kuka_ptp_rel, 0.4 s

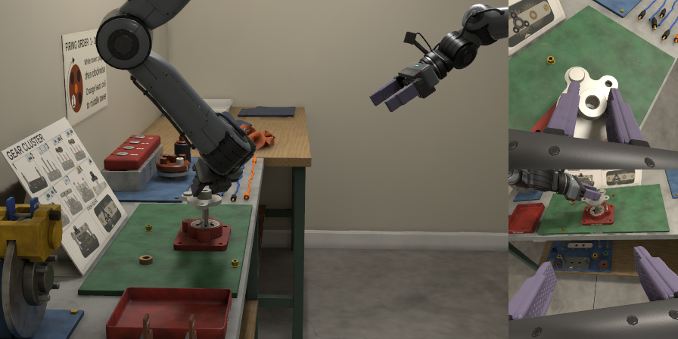R joints 47 40 -69 96 -54 17 -149, 408 -22 328, -19 81 -55, 98 22 -2, 94. L joints 0 52 -77 97 63 -47 -118, 333 389 136, 69 39 -61, 50 -87 0, 34. Torso joints 663. Camera -1254 200 566, 97 5 -23, 5 -100 0

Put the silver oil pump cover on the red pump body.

R: PTP_REL {A1 0.01, A2 0.05, A3 0.01, A4 0.02, A5 -0.03, A6 0.02, A7 -0.01}
L: PTP_REL {A1 0.01, A2 -0.30, A3 0.02, A4 -0.45, A5 -0.18, A6 0.13, A7 0.19}
L: GRIP(0.0)
